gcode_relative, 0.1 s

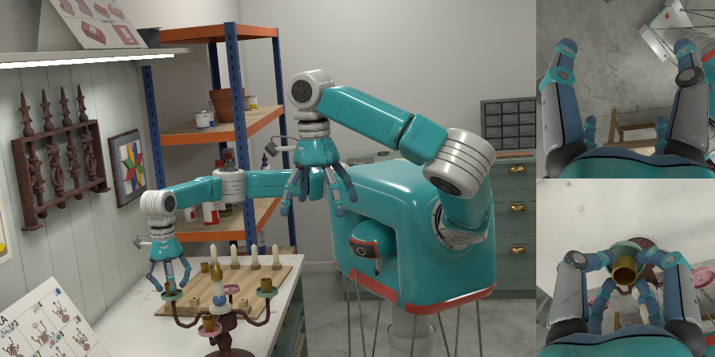R 585 -190 223, -2 2 -100, -99 13 2, 40, tips 0 -27 123, 27 0 123, 0 27 123, -27 0 123. L 384 274 490, 0 0 -100, 0 -100 0, 126, tips 0 73 123, 73 0 123, 0 -73 123, -73 0 123. Base. Camera 891 1271 774, -37 -91 -20, -91 39 -9

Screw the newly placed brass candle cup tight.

T1 G91 G1 X0.5 Y0.1 Z-0.2 A0.3 B-0.4 C10.6 S23.6
T1 M100 (index) -0.7 0.0 -1.0
T1 M100 (middle) 0.0 -1.2 -1.0
T1 M100 (ring) 1.3 0.0 -1.0
